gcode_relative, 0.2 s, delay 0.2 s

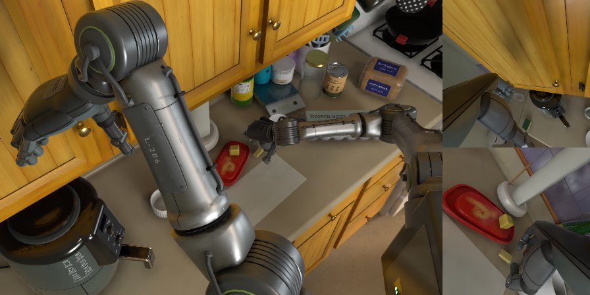R 415 -684 947, -17 -26 -95, 83 -56 0, 18, tips 20 29 128, 21 80 129, 7 52 88, -12 48 79, -25 47 71. L 710 -123 1640, -2 -1 -100, -100 0 2, 114, tips 18 13 147, 25 -124 148, 5 -125 149, -15 -125 145, -33 -123 122. Camera 459 249 2151, 6 -60 -80, -99 -10 0

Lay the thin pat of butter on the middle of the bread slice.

T1 G91 G1 X0.1 Y0.4 Z-11.5 A0.1 B0.1 C0.8 S14.6
T1 M100 (thumb) 0.9 -0.3 1.3
T1 M100 (index) 0.0 3.4 0.8
T1 M100 (middle) 0.0 0.0 1.7
T1 M100 (ring) 0.0 0.0 0.9
T1 M100 (little) 0.9 0.0 0.8
